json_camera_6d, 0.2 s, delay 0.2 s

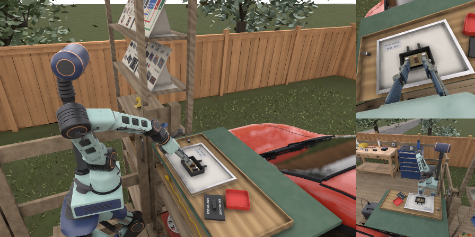R 41 203 1199, 57 58 59, 41 42 -81, 42. Camera 1678, 1 -89 -46
{"arm": {"position": [0.041, 0.203, 1.199], "rotation": [0.717, -0.697, -0.005, 0.406, 0.424, -0.810], "gripper": 0.042}}

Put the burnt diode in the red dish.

{"arm": {"position": [0.060, 0.216, 1.216], "rotation": [0.718, -0.696, 0.001, 0.412, 0.424, -0.807], "gripper": 0.021}}
